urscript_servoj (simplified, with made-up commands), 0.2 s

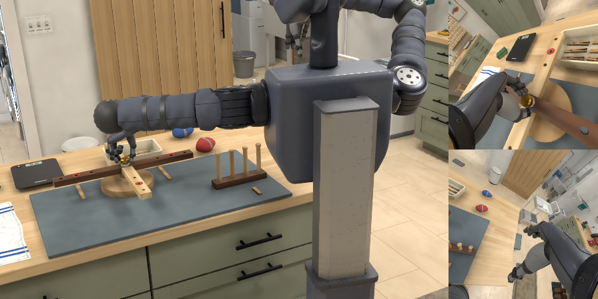R joints 120 27 -80 108 -94 98 -100, 466 -45 1353, 0 0 -100, 100 0 0, 96, tips 15 -12 123, 21 106 124, 4 106 125, -13 107 122, -28 104 102. L joints 74 73 -89 94 47 -78 96, 529 530 1016, 1 0 -100, -41 -91 0, 33, tips 15 -23 125, 24 -71 126, 6 -71 126, -10 -40 66, -21 -39 60. Torso joints 814. Base. Camera -1292 456 1771, 91 -13 -38, -16 -99 -5
right: servoj([2.0984, 0.4764, -1.3969, 1.8864, -1.6347, 1.7169, -1.7453])
right: rq_move(0)
right: set_thumb([0.015, -0.012, 0.123])
right: set_index([0.021, 0.106, 0.124])
right: set_middle([0.004, 0.106, 0.125])
right: set_ring([-0.013, 0.107, 0.122])
right: set_little([-0.028, 0.104, 0.102])
left: servoj([1.3000, 1.2690, -1.5458, 1.6367, 0.8117, -1.3539, 1.6744])
left: rq_move(168)
left: set_thumb([0.015, -0.023, 0.125])
left: set_index([0.024, -0.071, 0.126])
left: set_middle([0.006, -0.071, 0.126])
left: set_ring([-0.010, -0.040, 0.066])
left: set_little([-0.021, -0.039, 0.060])
set_torso([0.814])
set_base([0.000, 0.000, 0.0000])

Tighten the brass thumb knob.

right: servoj([2.0970, 0.4769, -1.3977, 1.8892, -1.6357, 1.7160, -1.7430])
left: servoj([1.3080, 1.1233, -1.5221, 1.4785, 0.8842, -1.6406, 2.0180])
left: rq_move(167)
left: set_ring([-0.010, -0.040, 0.065])
set_torso([0.815])
set_base([0.000, 0.000, 0.0001])
